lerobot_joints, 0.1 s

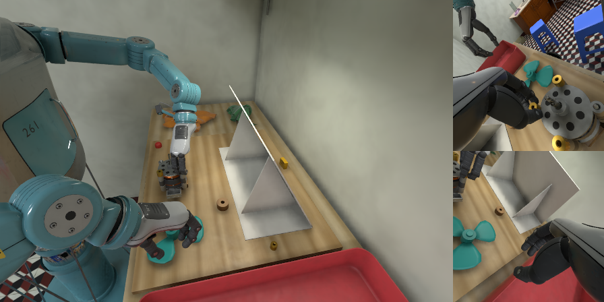R joints 76 83 -81 128 64 -49 29, 429 -308 166, 0 0 -100, 92 39 0, 32, tips 15 23 124, 24 70 125, 6 70 126. L joints 87 18 -98 83 109 -49 -46, 453 -33 112, 0 0 -100, 18 98 0, 7, tips 20 -33 124, 25 -57 126, 6 -52 125. Torso joints 318. Base. Camera 482 -544 547, 16 79 -60, 98 -20 1
{"right_j1.pos": 76.4, "right_j2.pos": 83.4, "right_j3.pos": -80.6, "right_j4.pos": 128.0, "right_j5.pos": 63.9, "right_j6.pos": -49.1, "right_j7.pos": 29.4, "right_grip.pos": 33, "right_thumb_x.pos": 15.1, "right_thumb_y.pos": 23.4, "right_thumb_z.pos": 124.5, "right_index_x.pos": 23.9, "right_index_y.pos": 69.9, "right_index_z.pos": 125.2, "right_middle_x.pos": 6.2, "right_middle_y.pos": 70.1, "right_middle_z.pos": 125.5, "left_j1.pos": 87.5, "left_j2.pos": 18.0, "left_j3.pos": -97.7, "left_j4.pos": 83.3, "left_j5.pos": 108.5, "left_j6.pos": -49.5, "left_j7.pos": -46.0, "left_grip.pos": 7, "left_thumb_x.pos": 19.6, "left_thumb_y.pos": -32.6, "left_thumb_z.pos": 124.0, "left_index_x.pos": 24.5, "left_index_y.pos": -56.7, "left_index_z.pos": 125.6, "left_middle_x.pos": 6.1, "left_middle_y.pos": -51.8, "left_middle_z.pos": 125.1, "t1.pos": 318.1, "forward.pos": 0.0, "left.pos": 0.0, "turn_left.pos": 0.0}

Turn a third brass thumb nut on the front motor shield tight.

{"right_j1.pos": 76.4, "right_j2.pos": 83.4, "right_j3.pos": -80.6, "right_j4.pos": 128.1, "right_j5.pos": 63.8, "right_j6.pos": -49.2, "right_j7.pos": 29.5, "right_grip.pos": 33, "right_thumb_x.pos": 14.7, "right_thumb_y.pos": 23.7, "right_thumb_z.pos": 124.2, "right_index_x.pos": 23.7, "right_index_y.pos": 69.7, "right_index_z.pos": 125.1, "right_middle_x.pos": 6.1, "right_middle_y.pos": 70.0, "right_middle_z.pos": 125.6, "left_j1.pos": 85.7, "left_j2.pos": 15.4, "left_j3.pos": -94.5, "left_j4.pos": 77.5, "left_j5.pos": 112.8, "left_j6.pos": -57.6, "left_j7.pos": -59.2, "left_grip.pos": 0, "left_thumb_x.pos": 10.9, "left_thumb_y.pos": -49.7, "left_thumb_z.pos": 117.9, "left_index_x.pos": 21.5, "left_index_y.pos": -44.3, "left_index_z.pos": 120.6, "left_middle_x.pos": 6.0, "left_middle_y.pos": -45.2, "left_middle_z.pos": 121.0, "t1.pos": 318.1, "forward.pos": 0.0, "left.pos": -0.1, "turn_left.pos": 0.0}
